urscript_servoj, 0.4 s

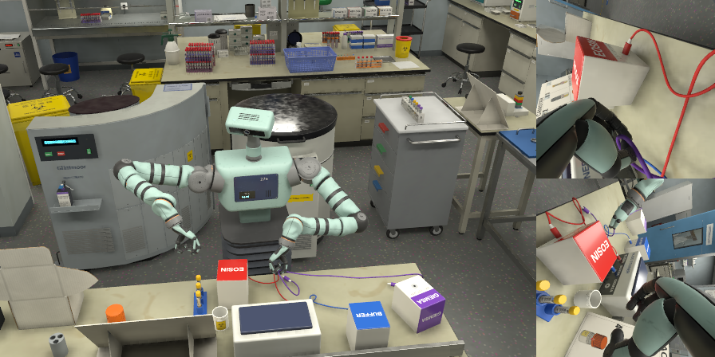R joints 22 107 -14 129 115 -43 -28, 418 -300 251, 45 -16 -88, 34 94 0, 19, tips 14 17 90, 14 62 92, 5 36 62. L joints 52 44 -55 128 66 -85 14, 414 52 105, 49 18 -85, -11 98 14, 0, tips 13 -37 91, 16 -42 92, 6 -38 52. Torso joints 286. Base. Camera 1918 -198 1427, -86 12 -50, 14 99 -1
servoj([0.3911, 1.8665, -0.2378, 2.2461, 2.0040, -0.7503, -0.4879]) # right
rq_move(195) # right
set_thumb([0.014, 0.017, 0.090]) # right
set_index([0.014, 0.062, 0.092]) # right
set_middle([0.005, 0.036, 0.062]) # right
servoj([0.9081, 0.7685, -0.9647, 2.2255, 1.1454, -1.4882, 0.2481]) # left
rq_move(255) # left
set_thumb([0.013, -0.037, 0.091]) # left
set_index([0.016, -0.042, 0.092]) # left
set_middle([0.006, -0.038, 0.052]) # left
set_torso([0.286])
set_base([0.000, 0.000, 0.0000])

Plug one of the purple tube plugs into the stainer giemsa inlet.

servoj([0.3904, 1.8688, -0.2371, 2.2465, 2.0055, -0.7486, -0.4891]) # right
servoj([1.0855, 0.8559, -0.8764, 2.2789, 1.4166, -1.5799, 0.3274]) # left
set_thumb([0.019, -0.059, 0.072]) # left
set_index([0.022, -0.021, 0.072]) # left
